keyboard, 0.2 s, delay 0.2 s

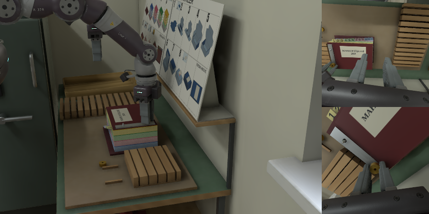R -52 507 1170, 0 100 -1, 39 1 92, 21. L -232 336 1343, 0 100 0, -10 0 100, 36. Base. Camera 1391, -1 37 93, 100 2 0

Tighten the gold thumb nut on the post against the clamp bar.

R> e25 x6
